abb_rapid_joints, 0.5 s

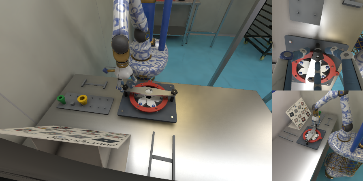R joints 36 19 34 119 -14 46 -154, 440 -42 119, 0 0 -100, -94 34 0, 47, tips 0 -32 146, 27 15 146, -28 16 146. Torso joints 559. Base. Camera 920 108 620, -67 -12 -73, -16 99 -1
MoveAbsJ [36.1,18.8,34.3,119.0,-14.4,46.4,-153.6], vmax, fine, tool0;
g_MoveTo 47.5;
Set_thumb [0.0,-32.0,146.4];
Set_index [27.2,15.4,146.2];
Set_middle [-27.8,15.9,146.4];
Set_torso [558.9];
Set_base [0.0,0.0,0.0];

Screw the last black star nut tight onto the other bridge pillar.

MoveAbsJ [36.5,18.8,34.7,118.9,-14.5,46.5,-156.1], vmax, fine, tool0;
g_MoveTo 34.9;
Set_thumb [0.0,-24.0,146.4];
Set_index [20.2,11.5,146.2];
Set_middle [-20.7,11.9,146.4];
